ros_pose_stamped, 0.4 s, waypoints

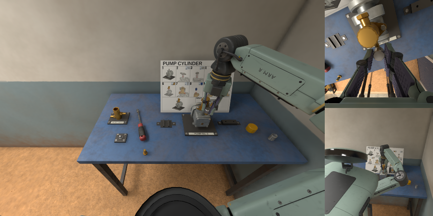R 663 -55 170, 0 1 -100, -7 -100 -1, 23. Base. Camera 235 24 533, 70 21 -69, 29 -96 0
pose: {position: {x: 0.6626, y: -0.0552, z: 0.1698}, orientation: {x: -0.999, y: 0.034, z: -0.001, w: 0.003}}
gripper: {position: 0.0227}
base: {forward: 0.0000, left: 0.0000, turn_left: 0.000}

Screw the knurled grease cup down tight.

pose: {position: {x: 0.6623, y: -0.0544, z: 0.1697}, orientation: {x: -0.896, y: 0.444, z: -0.002, w: 0.002}}
gripper: {position: 0.0148}
base: {forward: -0.0001, left: 0.0000, turn_left: 0.000}
